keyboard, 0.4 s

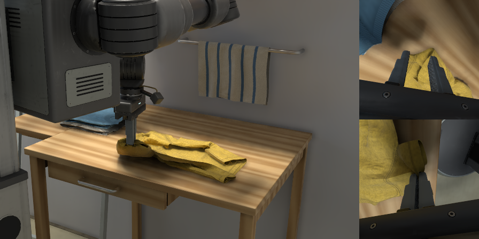R -123 436 1166, 0 100 0, -27 0 -96, 2. L -144 427 1468, 27 96 0, 96 -27 0, 31. Base. Camera 524, 1 31 95, 100 -3 0

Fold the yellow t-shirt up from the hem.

R> x1
